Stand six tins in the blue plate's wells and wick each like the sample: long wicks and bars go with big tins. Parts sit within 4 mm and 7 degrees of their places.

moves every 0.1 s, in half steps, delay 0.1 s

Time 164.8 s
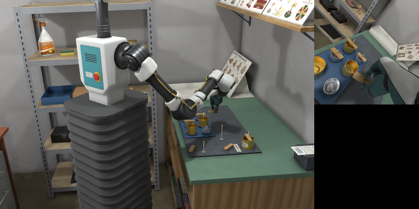C522 R573680677500600500477500597005t515533625i515562626m507544566r490542559l478540554e522652605

R446502534500524500500
R462508522500518500500
R478510512500510500500
hold
hold
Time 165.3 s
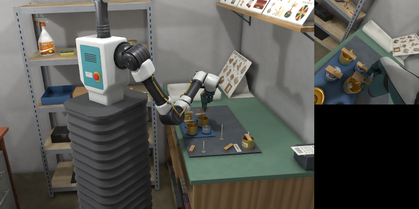C522 R563682684500600500493500600005t515533625i515562626m507544566r490542559l478540554e512658609

hold
hold
R498502499504502499500
R501508498508502500500
R499520496
R499530498
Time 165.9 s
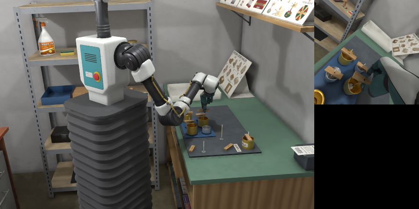C522 R563683684500600503494497600005t515533625i515562626m507544566r490542559l478540554e512658606

R498540499
R498542501
R498532501
R498520501
R498508499
